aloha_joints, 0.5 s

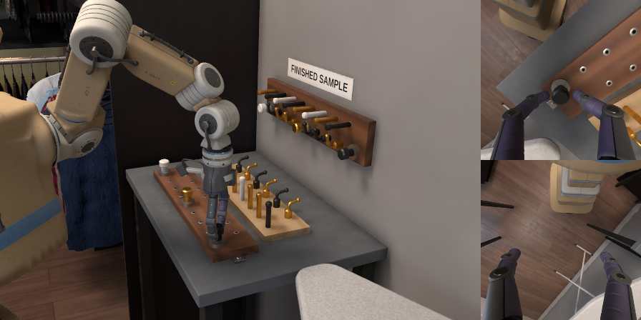R joints 161 5 -117 89 -77 68 75, 324 -123 1105, 0 0 -100, 0 100 0, 126, tips 0 -74 146, 0 74 147. L joints 149 -13 137 117 40 36 106, 352 380 919, 0 0 -100, -40 92 0, 36, tips 0 27 146, 0 -26 146. Torso joints 381. Base. Camera 919 -323 1423, -55 75 -36, 81 59 1
[2.601, -0.233, 2.385, 2.044, 0.703, 0.624, 1.854, 0.29, 0.000, 0.027, 0.146, 0.000, -0.026, 0.146, 2.818, 0.083, -2.046, 1.552, -1.337, 1.179, 1.309, 1.00, 0.000, -0.074, 0.146, 0.000, 0.074, 0.147, 0.381, 0.000, 0.000, 0.000]

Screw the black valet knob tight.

[2.619, -0.209, 2.417, 2.040, 0.660, 0.636, 2.626, 0.18, 0.000, 0.019, 0.146, 0.000, -0.019, 0.146, 2.817, 0.084, -2.045, 1.553, -1.336, 1.178, 1.310, 1.00, 0.000, -0.074, 0.146, 0.000, 0.074, 0.147, 0.381, 0.000, 0.000, 0.000]
